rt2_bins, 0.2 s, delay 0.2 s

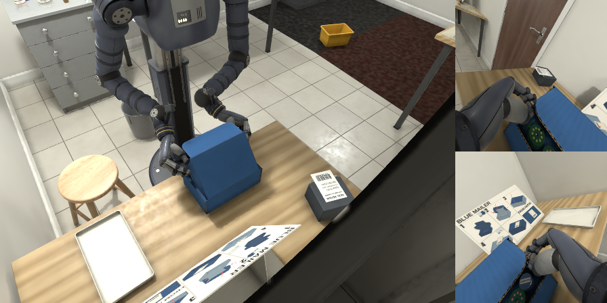R 463 -246 901, 82 36 -45, 40 -91 0, 0, tips 17 36 124, 24 53 126, 7 51 126, -10 43 56, -22 42 51. L 467 -27 901, 82 -37 -44, -42 -91 -1, 0, tips 16 -37 124, 25 -53 126, 7 -51 125, -10 -43 56, -22 -41 51. Base. Camera 991 -485 1665, -52 39 -76, 59 81 1

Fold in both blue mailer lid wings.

0 128 128 128 128 128 128 236 128 125 128 128 132 128 128 131 128 128 128 128 128 128 128 128 128 128 128 128 128 255 128 129 128 128 127 129 128 127 129 128 128 128 128 128 128 128 128 128
